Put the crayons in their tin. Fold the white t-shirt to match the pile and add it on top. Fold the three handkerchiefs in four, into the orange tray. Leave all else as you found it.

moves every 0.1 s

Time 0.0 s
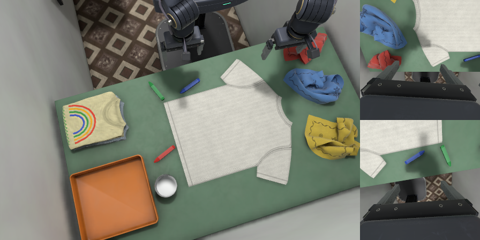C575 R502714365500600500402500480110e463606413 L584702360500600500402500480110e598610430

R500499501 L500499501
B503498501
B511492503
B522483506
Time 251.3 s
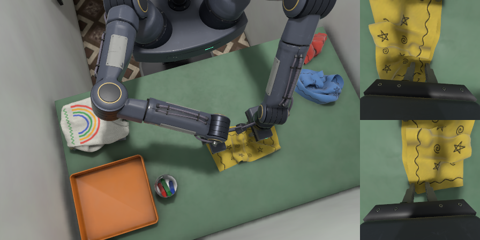C575 R530747294505600502530500405024e453670309 L566747305495600499470499596024e574630357

hold
R500502501500500500497 L500502501500500500497
hold
R500502501500500500497 L500502501499500500497
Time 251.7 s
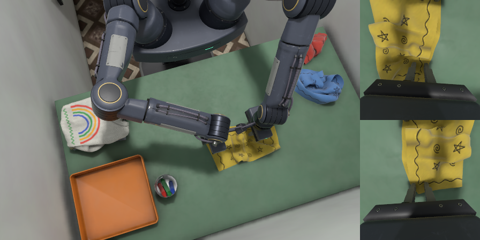C575 R530747294505600502530500404020e453670309 L565747305495600499470499596019e574630357

hold
R500502501500500500497 L500502501500500500497
hold
R499502501500500500497 L500502500500500500497
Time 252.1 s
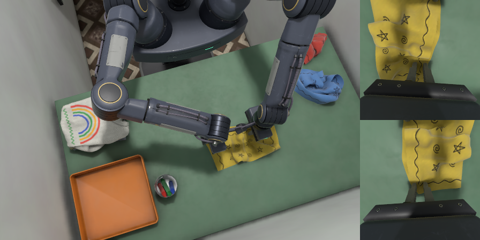C575 R530747294505600502529500404015e453670309 L565747305495600499470499595014e574630357

hold
R500502501500500500497 L500502501499500500497
hold
R500502501500500500497 L500502501500500500497
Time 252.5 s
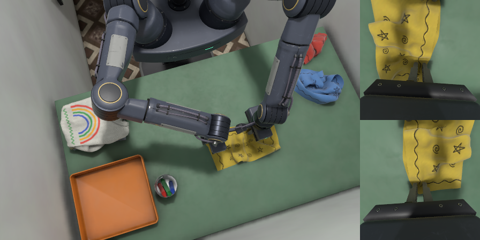C575 R530747294505600502529500404011e453670309 L565747305496600499470500595007e574630357

hold
R499502501500500500497 L500502500500500500497
hold
R499502500500500500497
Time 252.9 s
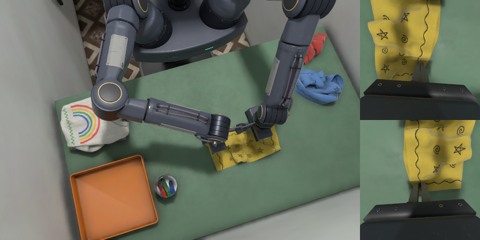C575 R530747294505600502529500404000e453670309 L566747305496600499470499595000e574630357

hold
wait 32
R499500500 L500500501
R498497500 L501497501
R498492499 L503492501
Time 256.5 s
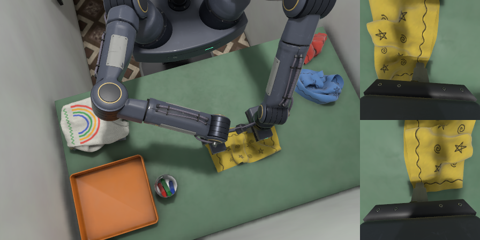C575 R530747294504600502529500404000e453670309 L566747304496600499470499595000e574630357

R497486499 L505486502
R496482498 L506483502
R496482498 L506482502
R496483498 L506483502
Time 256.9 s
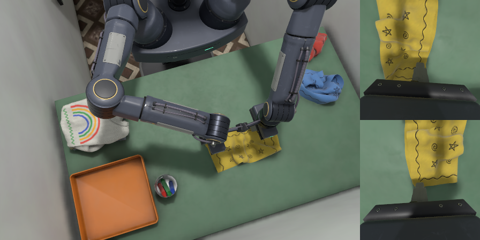C575 R528741293505600502529500404000e451665310 L568741305496600499470500595000e575626361

R496486498e496497501 L505486502
R497490499 L504489501
R499494500 L502493501
R500496500
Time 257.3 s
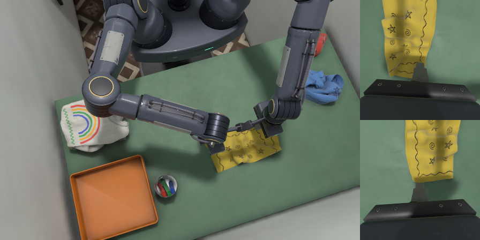C575 R527736292505600502529500404000e450664310 L570735305496600499470500595000e576624364

hold
hold
hold
R501501499 L500501500
R502503496 L501502499
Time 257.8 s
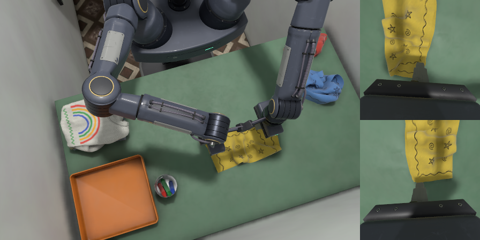C575 R527735292505600502529500404000e450664310 L570735305496600499470500595000e576624364

R505505492500500501500 L501505497500500499500
R508507489 L501507495
R509509486499500502500 L501509494500500498500
R510510485 L501510494501500498500
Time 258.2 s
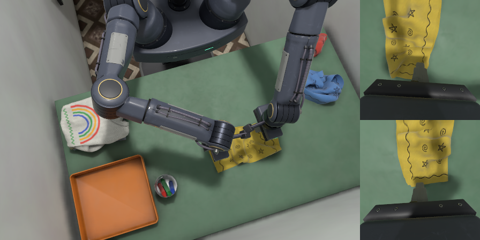C575 R531739286503600501529501404000e456666309 L571739303497600499470500595000e575626361

R509510486499500502500 L501510494501500498500
R508511487 L501511495500500498500
R506512490499500501500 L501512496
R503513494e508512499 L500513498
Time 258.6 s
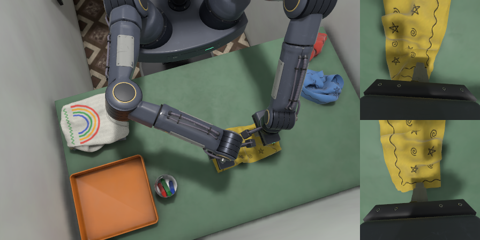C575 R534744281500600501529501404000e463670309 L571744300500600500470500595000e574631357

R502510498e504511499 L500511499
R500506500 L500506500
R500503501 L500503501
hold
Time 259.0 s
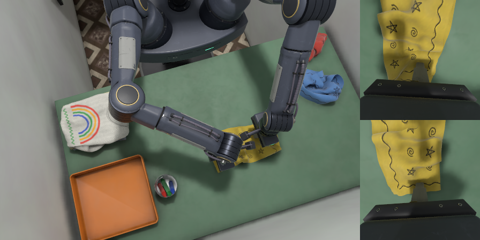C575 R535747280500600500529500404000e464673309 L571747300500600500470500595000e574633355

hold
R499500501 L501500502
L503500502
R497500500 L505500503
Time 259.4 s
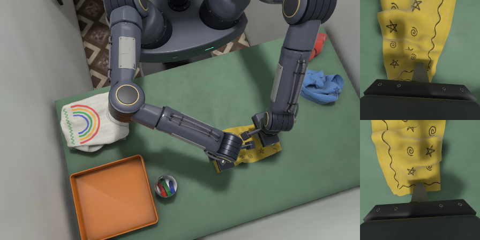C575 R535747280500600500529500404000e463673309 L572747300500600500470500595000e574633356

R496500500 L507500504
R496500500 L509500504
R496500500 L511500504
R496500499 L511500504
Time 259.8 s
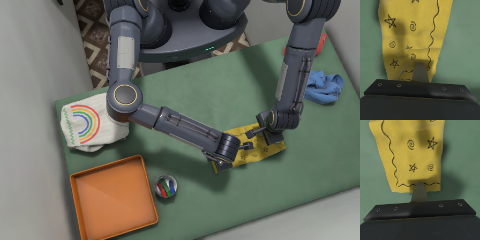C575 R533747279500600500529500404000e462673309 L576747301500600500470500595000e577633357

R496500499 L510500504
R496500499 L511500504
R496500500 L511500504
R496500500 L510500504
